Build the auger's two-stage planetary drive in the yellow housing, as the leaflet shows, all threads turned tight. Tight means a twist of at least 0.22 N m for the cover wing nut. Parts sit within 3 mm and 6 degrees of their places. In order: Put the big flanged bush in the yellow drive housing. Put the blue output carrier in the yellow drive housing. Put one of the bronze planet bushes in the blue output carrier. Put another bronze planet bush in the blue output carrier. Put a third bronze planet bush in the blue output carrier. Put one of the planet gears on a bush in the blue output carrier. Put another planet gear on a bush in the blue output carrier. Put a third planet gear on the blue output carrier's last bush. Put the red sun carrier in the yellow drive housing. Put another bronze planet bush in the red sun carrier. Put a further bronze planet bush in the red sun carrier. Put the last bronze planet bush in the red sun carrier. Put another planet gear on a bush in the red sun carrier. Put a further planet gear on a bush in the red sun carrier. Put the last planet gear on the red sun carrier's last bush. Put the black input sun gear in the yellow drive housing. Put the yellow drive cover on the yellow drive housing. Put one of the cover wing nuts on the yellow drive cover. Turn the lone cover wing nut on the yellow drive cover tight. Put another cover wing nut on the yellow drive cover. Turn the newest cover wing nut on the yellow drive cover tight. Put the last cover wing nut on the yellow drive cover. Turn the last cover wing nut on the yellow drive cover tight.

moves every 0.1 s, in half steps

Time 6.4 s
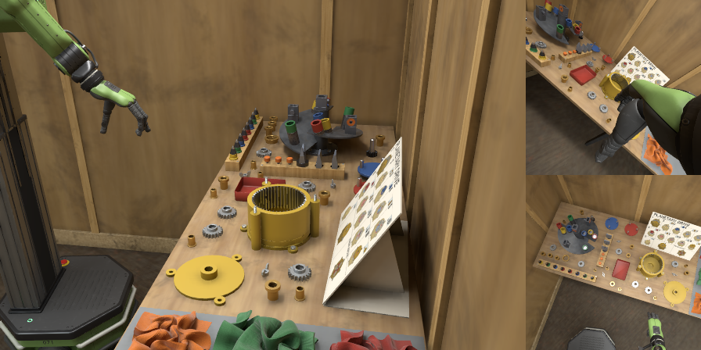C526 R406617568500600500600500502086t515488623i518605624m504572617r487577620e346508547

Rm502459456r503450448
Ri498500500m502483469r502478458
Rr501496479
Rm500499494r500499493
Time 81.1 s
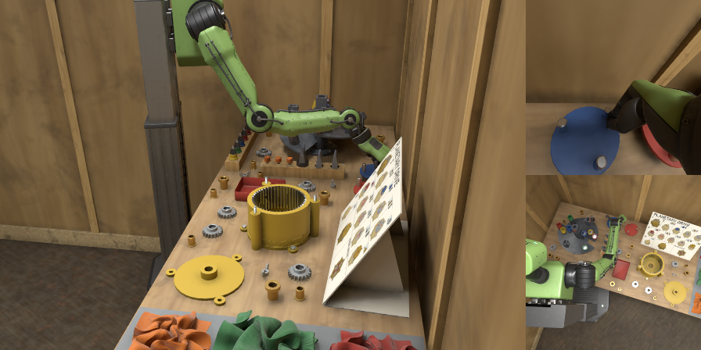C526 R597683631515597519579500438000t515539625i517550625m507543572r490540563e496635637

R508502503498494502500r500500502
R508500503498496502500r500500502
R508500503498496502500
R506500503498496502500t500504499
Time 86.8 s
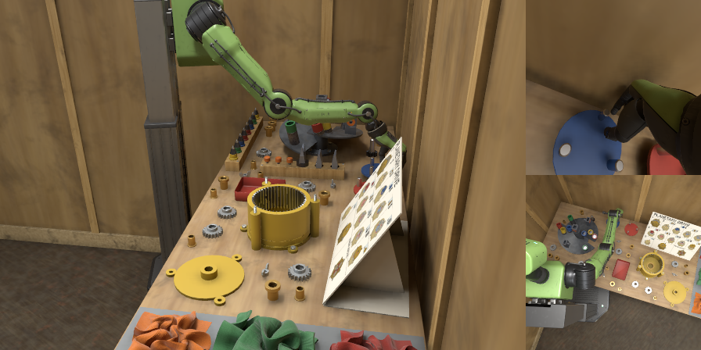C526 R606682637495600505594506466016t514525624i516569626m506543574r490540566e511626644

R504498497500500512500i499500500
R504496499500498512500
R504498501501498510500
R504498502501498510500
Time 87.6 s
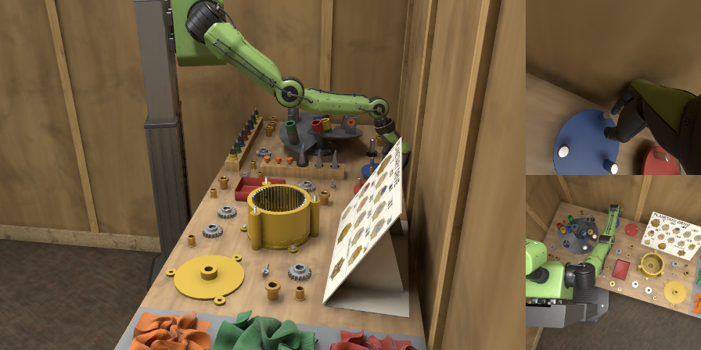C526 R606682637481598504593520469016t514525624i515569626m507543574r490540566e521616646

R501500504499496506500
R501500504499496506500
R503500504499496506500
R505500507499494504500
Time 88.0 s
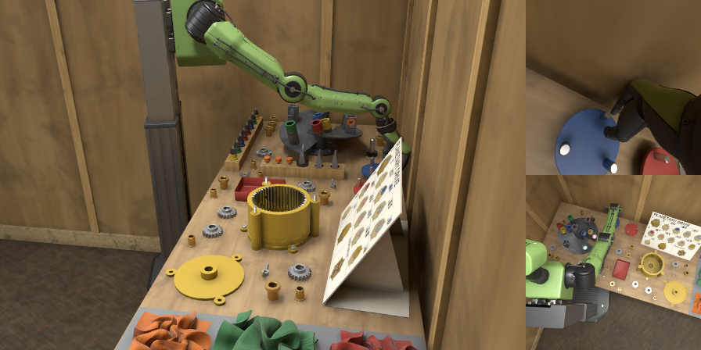C526 R606682638477597503593523472016t515526624i515569626m507543574r490540566e523613647

R508500513500492502500m499500501
R508498515500492502500
R510496517500492502500
R508496513
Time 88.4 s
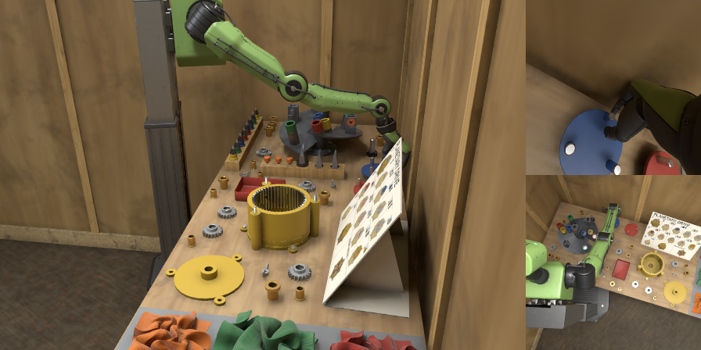C526 R606682640477597502594523475015t515526624i515569626m506543575r490540566e524612648

hold
R508494503499496504500
Rm500501500
hold
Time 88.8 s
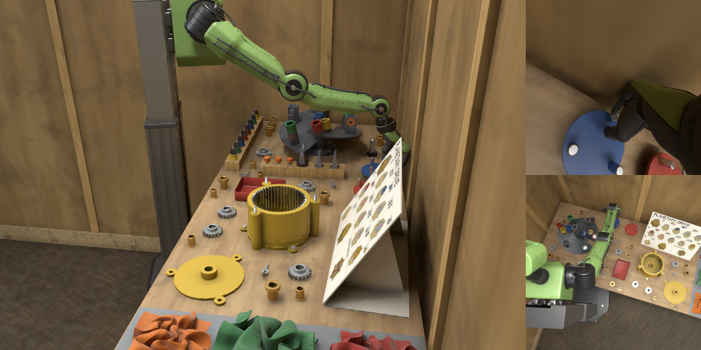C526 R607683641478597503594522476016t515526624i515569626m506544575r490540566e524612648

hold
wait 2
R506498501500498500500
R504500501499500496500
R502500500499498494500
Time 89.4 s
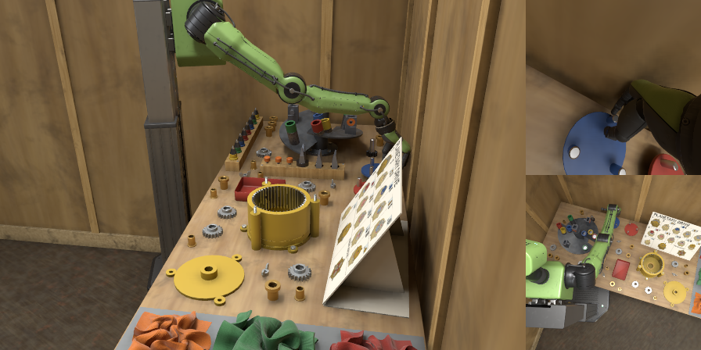C526 R607683642481598503595519475016t515526624i515569626m506544575r490540566e522615648

R498498498497498494500m500499500
R498496498497498490500
R496498498497498490500
R496498499499498490500
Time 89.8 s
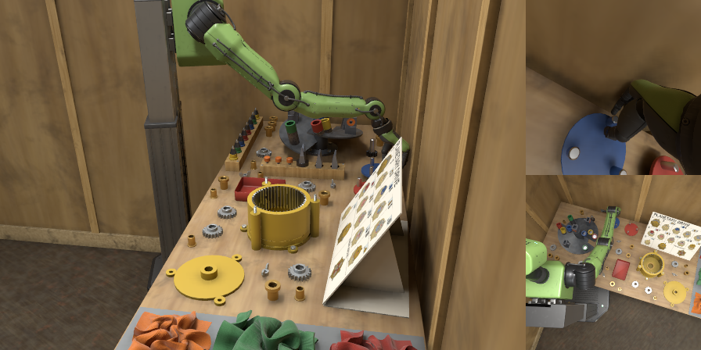C526 R607683641488599501596512476015t515526624i515569626m506543575r490540566e517621647

R498498502499500490500
hold
hold
R500498502500498500500
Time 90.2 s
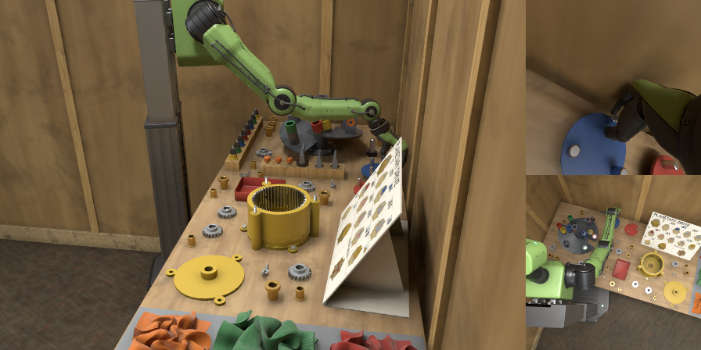C526 R607682641493600501597507476015t515526624i515569626m506543575r490540566e514624647

R500500502
hold
hold
hold
R502500502t500504500i500495500
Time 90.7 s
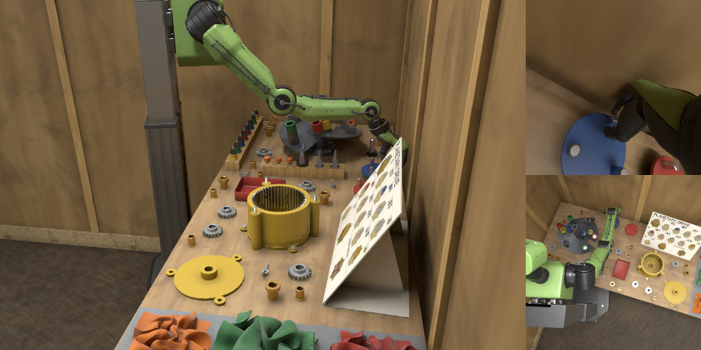C526 R607682641493600500597507477015t515526624i515569626m506543574r490540566e514624647

hold
Ri500494500
Rt500503500i501494500
Rt500503500i501494500
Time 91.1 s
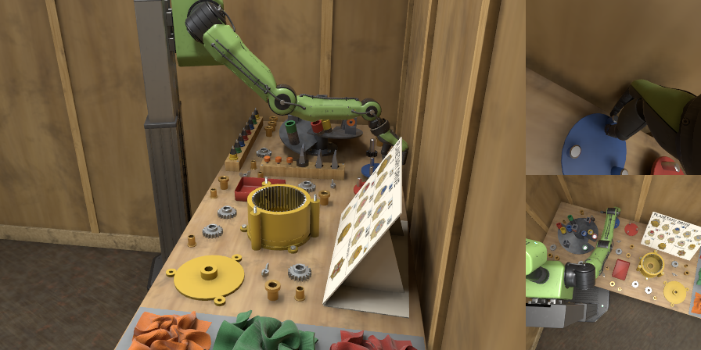C526 R607682642493600501597507477007t515531624i516562626m506543574r490540566e514623647

Rt500503500i501494500
Rt500503500i500494500
Rt500503500i500499499
Rt500502499i501494498
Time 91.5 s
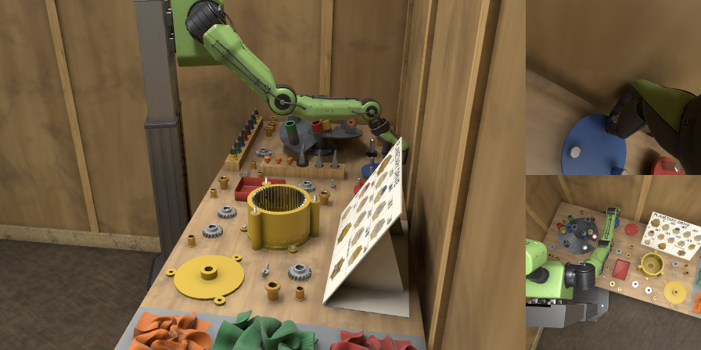C526 R608682642493600501597507477004t515533624i516559626m506543574r490540566e514623647

Rt501508498i502488496m500500498r500500498
Rt501514495i503482493m500500497r500500497
Rt501516495i503481493m500500497
Rm500500497r500500497
Rm500500497r500500497
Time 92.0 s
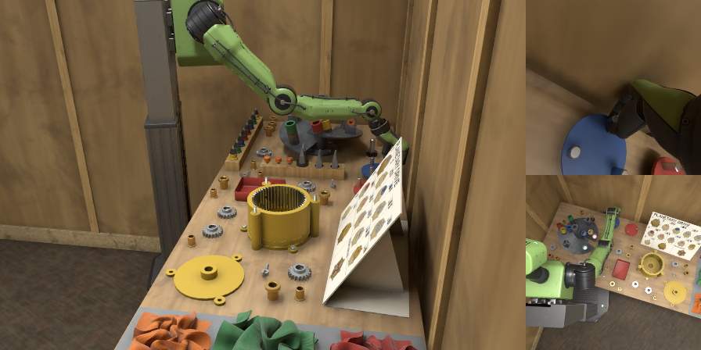C526 R608682642493600501597507477002t515534624i516557626m506543571r490540563e514623647

Rm500500497
Rm500500497r500500497
hold
Rm500500497r500501497
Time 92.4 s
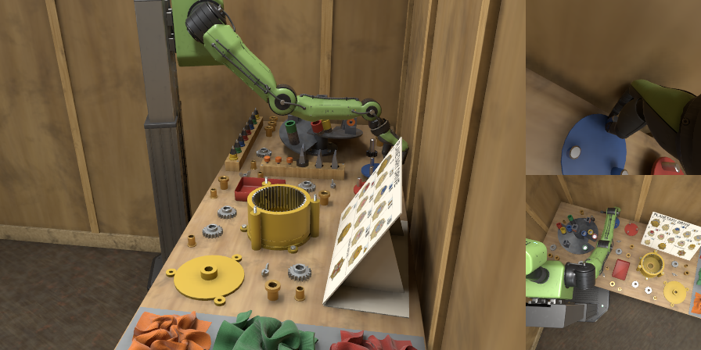C526 R608682642493600501597507477002t515534624i516557626m506543568r490540559e514623647

hold
Rm500500497r500501498
R494498501
R492498501
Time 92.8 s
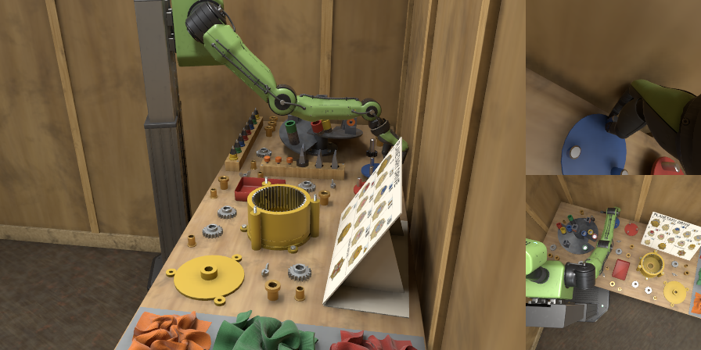C526 R607682642493600501597507477002t515534624i516557626m506544564r490542557e514624647

R492500501m500501498r500501499
R492500501
R490500503500500500500
R490500501
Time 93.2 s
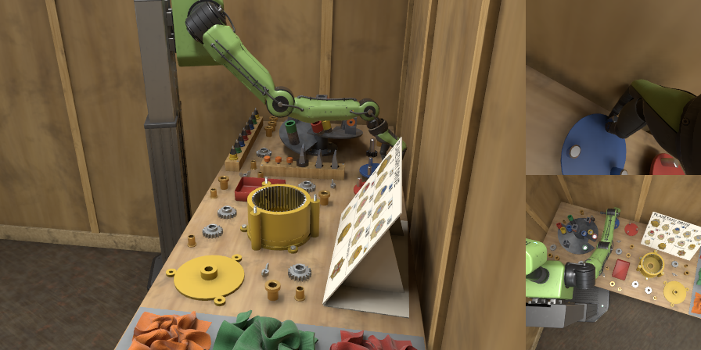C526 R606682642493600500597507477002t515534624i516557626m506545563r490543556e512625647

R490500501
R490500501
R490500503500502500500
R490500503
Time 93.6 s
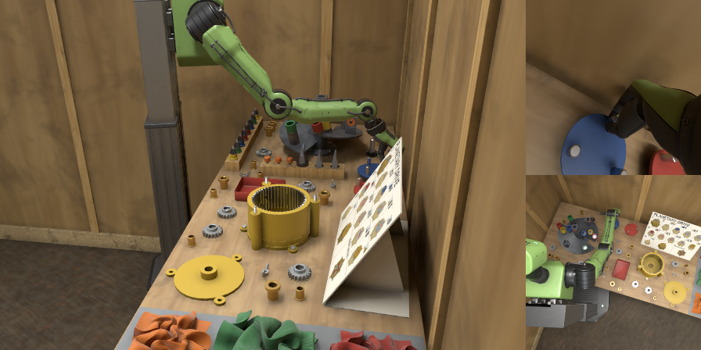C526 R604682642493600501597507476002t515534624i516557626m506545563r490543556e510627646

R490500503
R490500501
R488500500
R488500502
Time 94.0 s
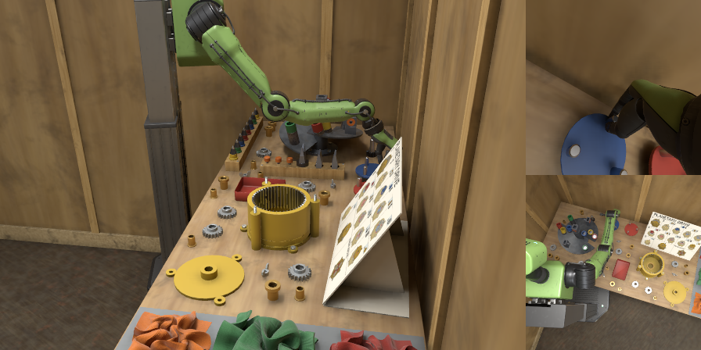C526 R602682642493600501597507476002t516534624i516557626m506545563r490543556e508629646

R490500503
hold
R496500501
hold
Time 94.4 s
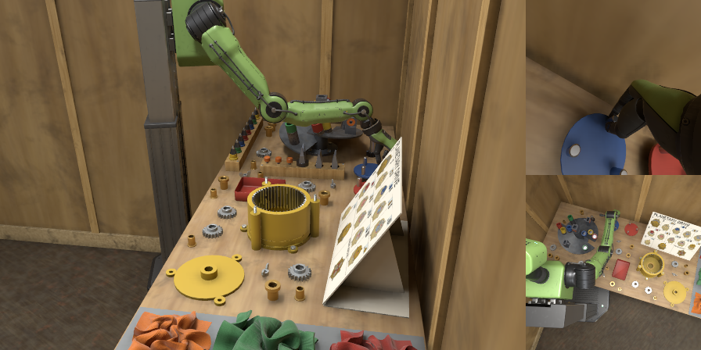C526 R601682642493600500597507476002t516534624i516557626m506545563r490543556e507630646

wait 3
Rt501512496i502486495
Rt500504499i500495499
Rt500499500i500501500
Rt500498500i500502500
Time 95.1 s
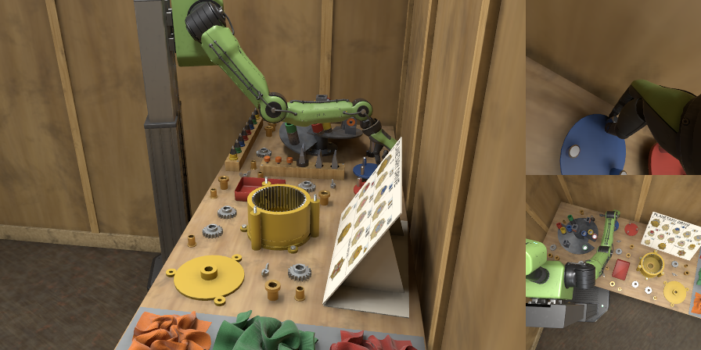C526 R601682642493600500597507476005t515532624i516558626m506545563r490543556e507630646

Rt500498500i500504500
Rt500497500i500505500
Rt500492500i499510500m500499505r500499504
Rt500494500i499507499m500499504r500499505
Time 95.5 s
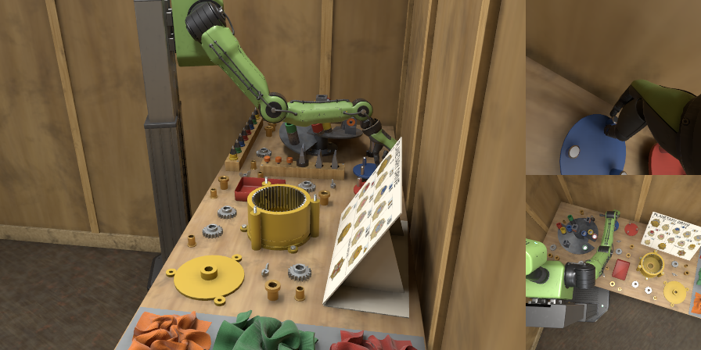C526 R601682642493600501597507476014t515526624i516566626m506544565r490542558e507630646

Rt500498500m500499507r500499506
Rm500500504r500499505
Rr500499505
R500500500499500504500m500500502
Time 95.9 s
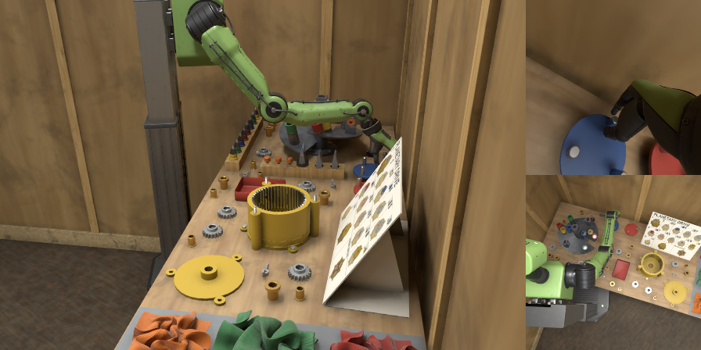C526 R601682642493600501597507476015t515526624i515568625m506543570r490540565e507630646

R500498500501500510500m500500502
R502498500500500512500m500500502
R504498501500500514500m500500502
R502498498500500514500m500500502
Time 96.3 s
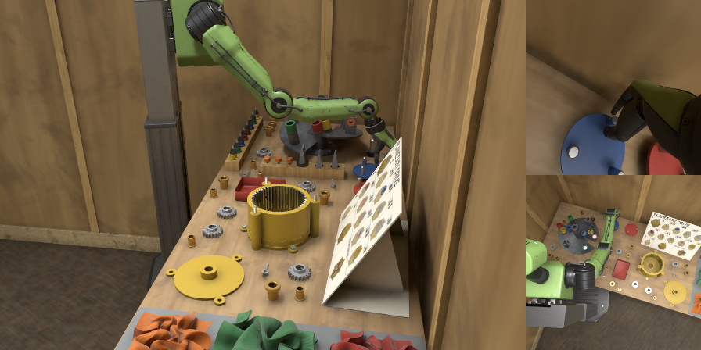C526 R601682642483599501596516476015t515526624i515568625m506543572r490540566e511626647

R504496499500500514500m500500502
R502498498500500512500m500501502
R502498500501498510500
hold
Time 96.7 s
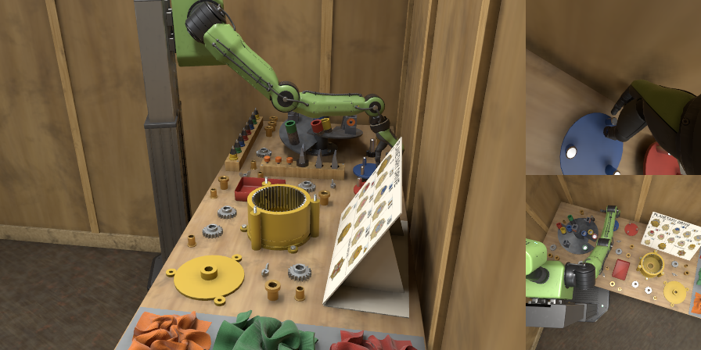C526 R601682642475597501594524476015t515526624i515568625m507544574r490540566e516621647

hold
hold
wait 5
R498500498500502500500
hold
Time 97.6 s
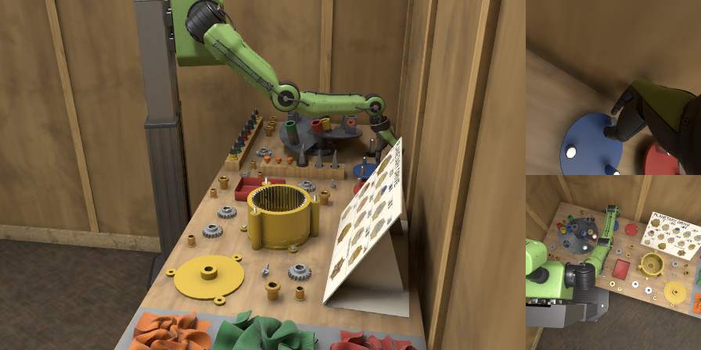C526 R601682642475597501594524476015t515526624i515568625m507544574r490540566e517621647

hold
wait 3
Rt500505500i500496500
hold
Rt500505500i500496500
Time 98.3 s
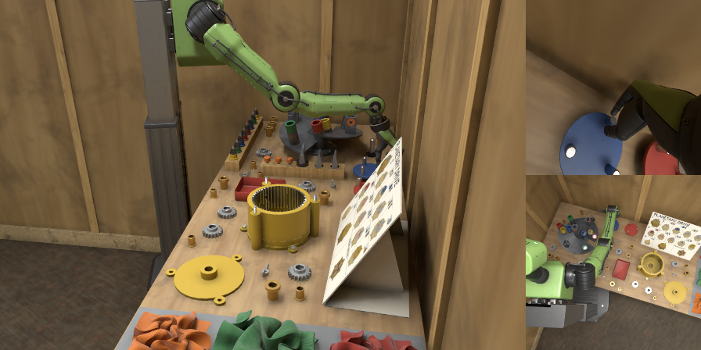C526 R601682641475597501594524476011t515529624i515566625m507544574r490540566e517621647

Rt499504500i500496500
Rt499504500i500496500
Rt500499500i501495500
Ri500495500
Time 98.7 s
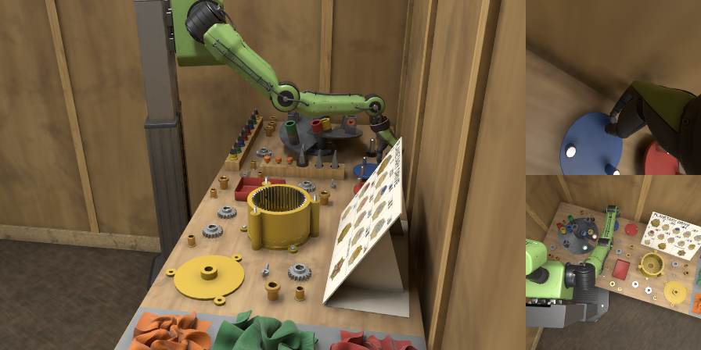C526 R601682642475597501594524476006t515531625i516561625m507544574r490540566e517621647

Ri500495500
Ri500495500
Rt501507498i501495498m500500499
Rt501514496i502489495m500500497r500500497
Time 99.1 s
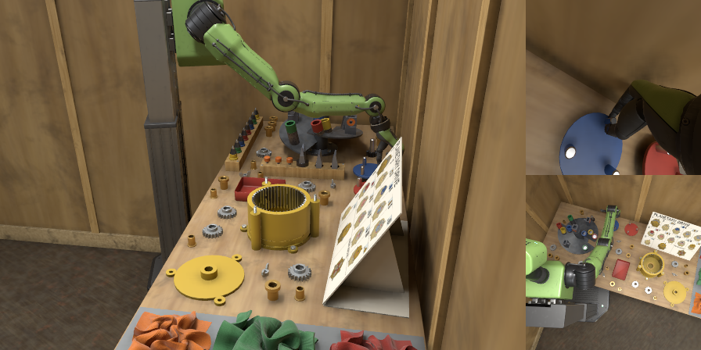C526 R601682641475597501594524476005t515531624i516557625m507544574r490540566e517621647

Rt502519494i503484493
Rt501517495m500500497r500500497
R500498502m500500497r500500497
Rm500500497
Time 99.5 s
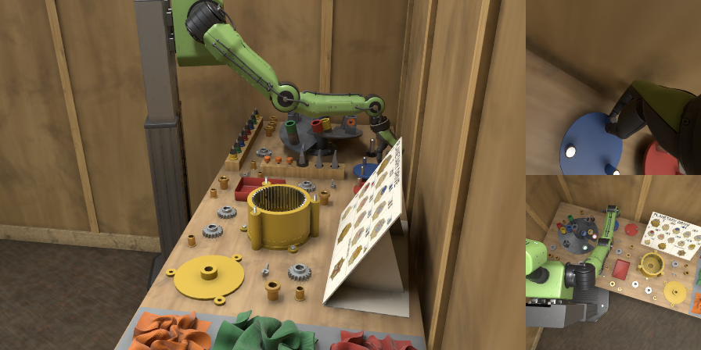C526 R601682641475597501594524476003t515533624i516557625m507544570r490541561e517621647

Rm500500497r500500497
hold
Rm500500497r500501497
hold
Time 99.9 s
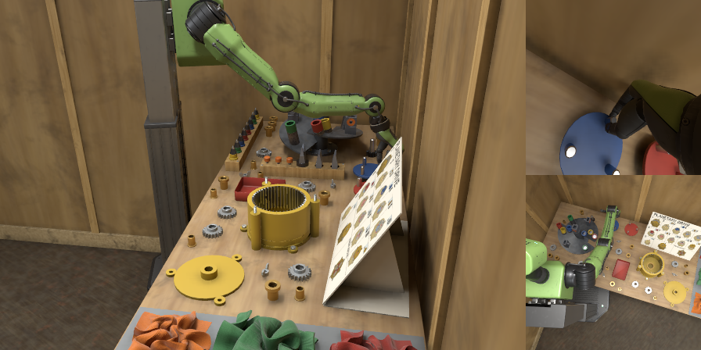C526 R601682641475597501594524476003t515533624i516557625m507544567r490541558e516621647

R500498502m500500497r500501498
hold
Rm500500497r500501499
R500498502
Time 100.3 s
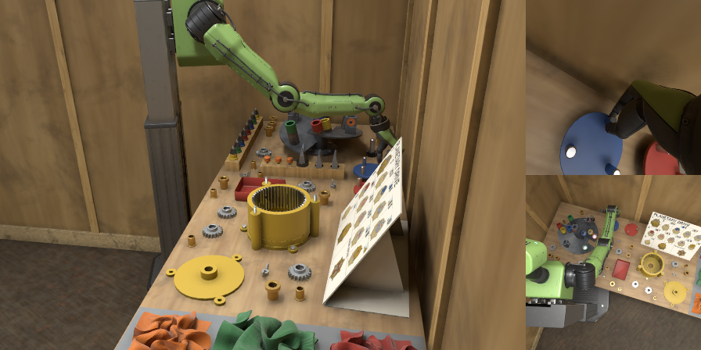C526 R601682642475597501594524476003t515533624i516557625m507544564r490542557e516621647

hold
Rt502520493i503480492m500501500
Rt504531485i506469483
Rt503525490i505475488r500501499
Rt502518494i503481492m500500499
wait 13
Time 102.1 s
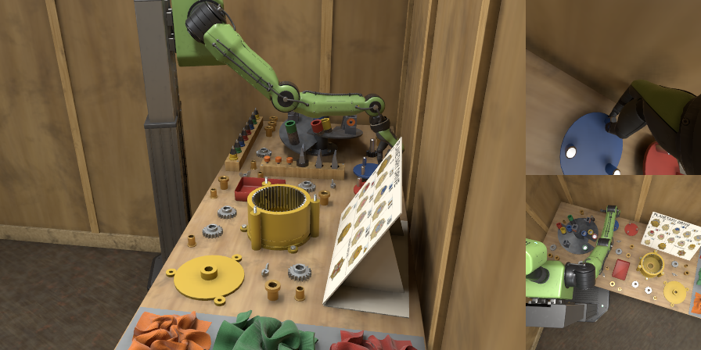C526 R601682642475597501594524476003t515533624i516557625m507545562r490543555e517621647

Rt501510497i502491497
Rt499500500i500499500
Rt500498500i500501500
Rt500497500i499502500
Rt500497500i499503500
Rt500495500i499507500m500500502r500499502
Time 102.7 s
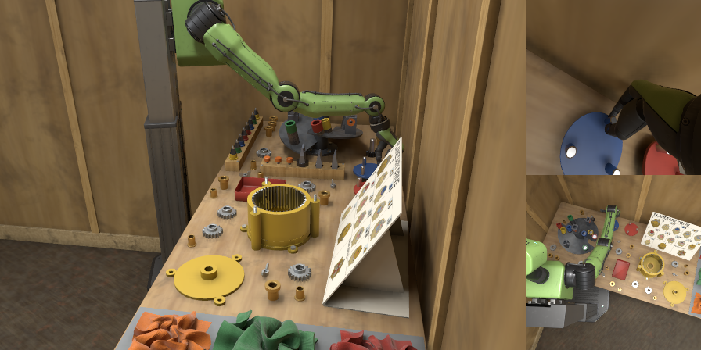C526 R601682642475597501594524476008t515530624i515560626m507545562r490543555e517621647

Rt500497500m500499507r500499505
Rm500499505r500499505
Rm499499507r500499505
Rm499500505r500499505
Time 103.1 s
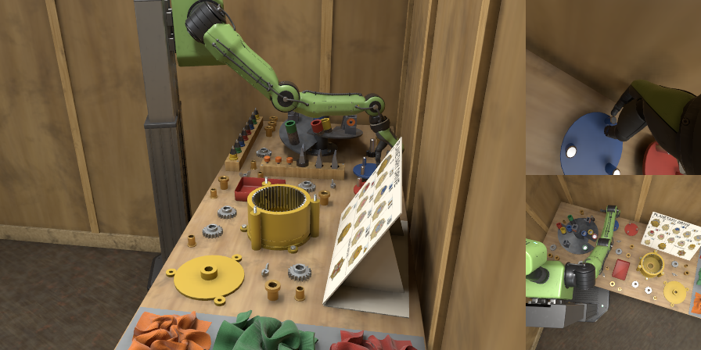C526 R601682642475597501594524476013t515527624i515567626m507544568r490542561e517621647

Rm500500505r500499504
Rm500500502r500499503
Rm500500502
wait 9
Rt500505500i500494500
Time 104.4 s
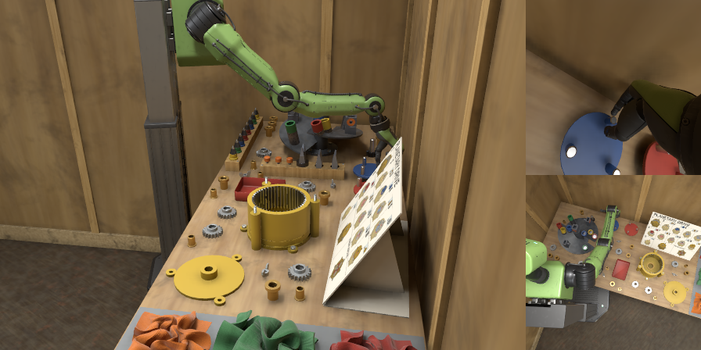C526 R601682642475597501594524476013t515527624i515567626m506543574r490540566e517621647

hold
Rt500505500i501494500
Rt500504500i501493500
Rt500504500i501494500
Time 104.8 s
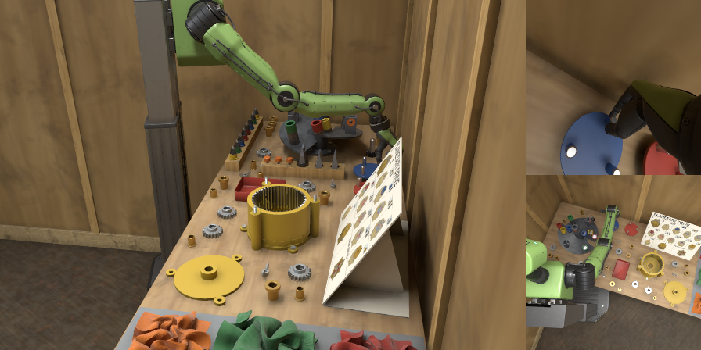C526 R601682642475597501594524476005t515532625i516560626m506543574r490540566e517621647

Rt500501500i500497500
Rt502516494i503483493m500500499r500500499
Rt504532485i506469483m500500497r500500497
Rt506542476i509460473
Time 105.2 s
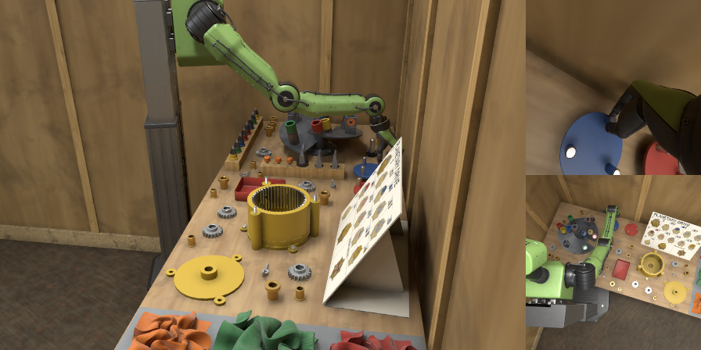C526 R601682642475597501594524476001t515534624i516557625m506544572r490541564e517621647

Rt506541477i509462475m500500497r500500497
Rt506541477i509462475m500500497r500500497
Rm500500497
Rm500500497r500500497
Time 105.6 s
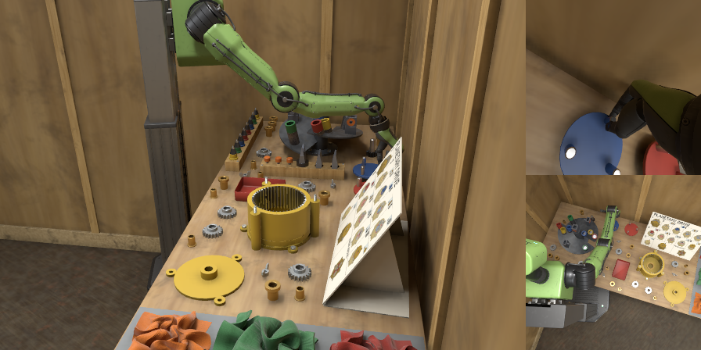C526 R601682642475597501594524476001t515534624i516556625m506544568r490541560e516621647

hold
Rm500500497r500501497
R500498500500498498500
R498496502499498496500
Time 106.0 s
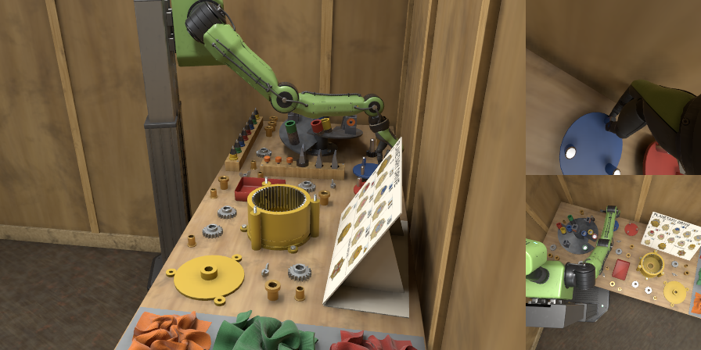C526 R601682642477597500594523476001t515534624i516556625m507544565r490541557e516622647

R496494501499498494500i509462476m500501497r500501499
R494492503499498492500
R492490503499498490500
R491490505498498488500
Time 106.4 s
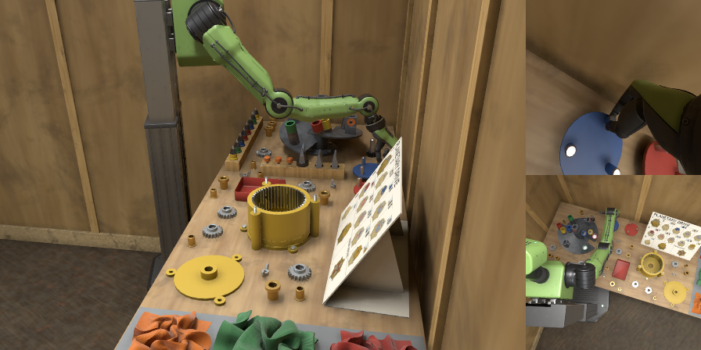C526 R600681642483599499596516477001t515535624i516557625m507545563r490542556e511626647

R491492505498498488500
R491492505498496488500
R489490505498496488500
R489490505498496488500
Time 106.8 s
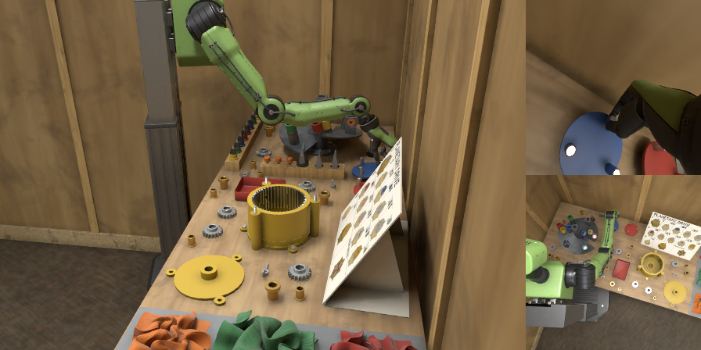C526 R598679642494600497598506480001t515535624i516557625m507545563r490542556e505631646

R489492505500498486500
R489492507500498486500i509460475r500501499
R489492507498496488500
R489492505498496488500
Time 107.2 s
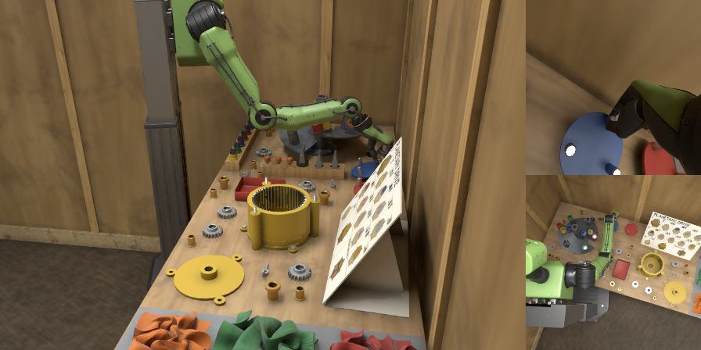C526 R597678643504600496598495482001t515535624i516557625m507545563r490543556e498635645

R489492505498496486500
R487492504500496486500
R487492504500496488500
R489494505500496488500
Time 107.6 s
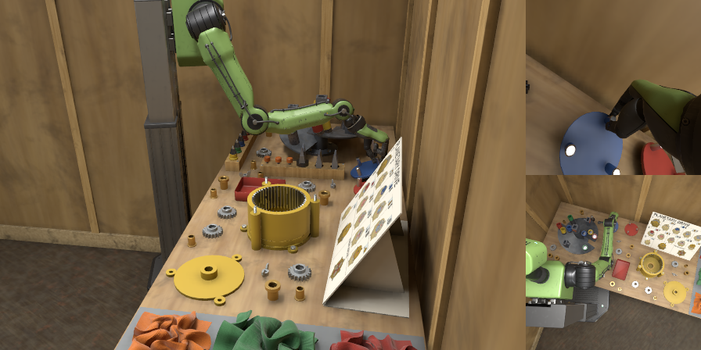C526 R595676643514599496598485485001t515535624i516557625m507545563r490543555e491639643

R489492505500496486500
R487490504500496486500
R487488506500496486500
R489488507500496486500
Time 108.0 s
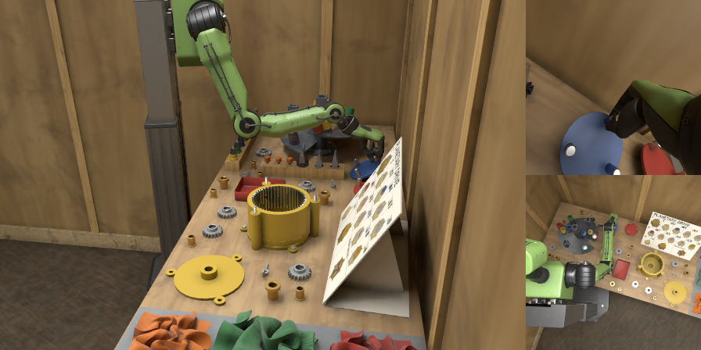C526 R593675644525597496596475487001t515535624i516557625m507545563r490543555e485641642

R489486507500496486500
R487484506498496486500
R487480506498496488500
R489470505500496488500
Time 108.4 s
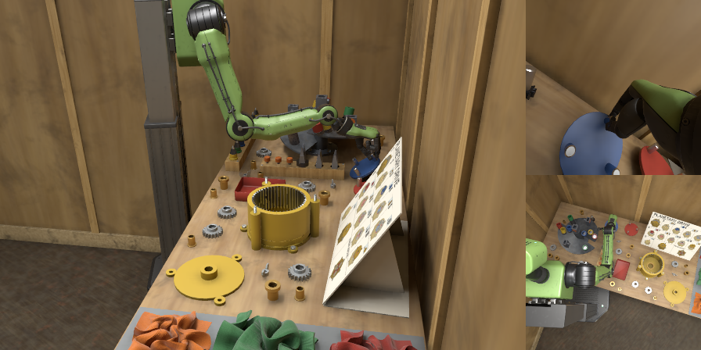C526 R591673645534594496593465491001t515535624i516557625m507545563r490543555e479643640

R493460505500498488500
R496456503500498488500
R496454503500496488500
R494458503500496488500
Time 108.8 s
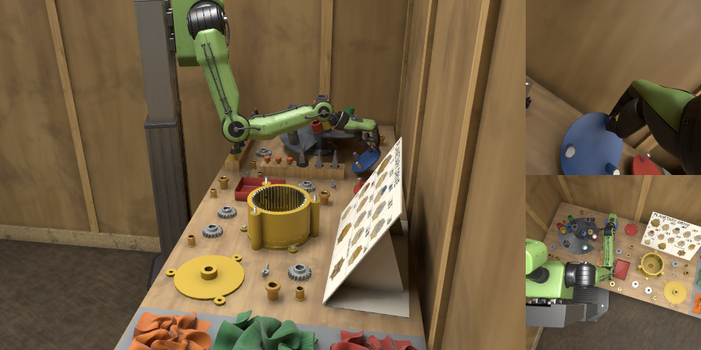C526 R591665645543590496590456493001t515535624i516557625m507545563r490543555e476644638

R495462505500496488500
R495468505499496490500
R496478503499498492500
hold
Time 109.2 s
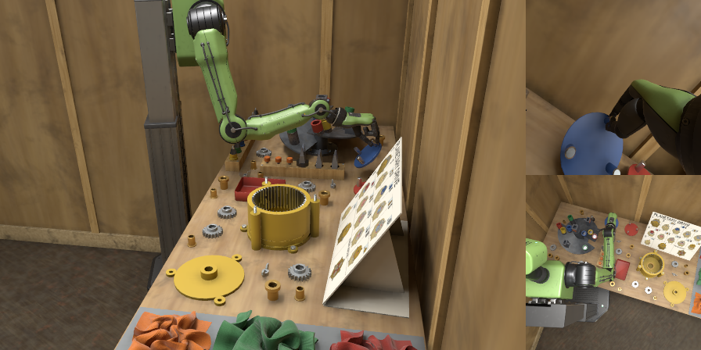C526 R591660645550587497586450495001t515535624i516557625m507545563r490543555e473644637

R498492504500500500500
R498494504
hold
hold
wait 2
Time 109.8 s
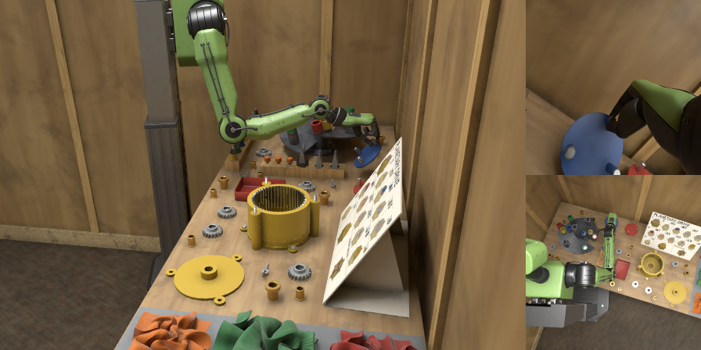C526 R591660645550587497586450495001t515534624i516557625m507545563r490543555e473644637

R496492503
hold
hold
hold
R500482498
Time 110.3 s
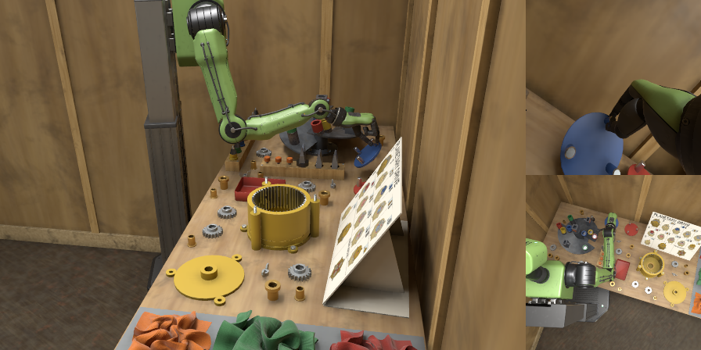C526 R590660645550587497586450495001t515534624i516557625m507545563r490543555e473644637

R507468491500504502500
R512454483500506500500
R513448479500506500500
R513438475500508500500
